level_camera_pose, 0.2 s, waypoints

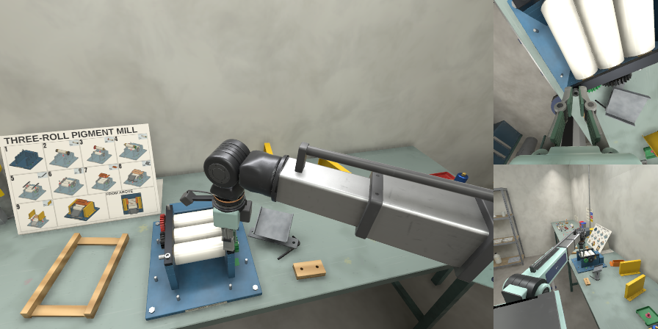R -33 503 392, -1 100 1, 17 -1 99, 11. Base. Camera 648, 1 58 81, 100 -1 0
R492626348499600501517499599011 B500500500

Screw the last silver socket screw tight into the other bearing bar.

R492626348499600501573500569000
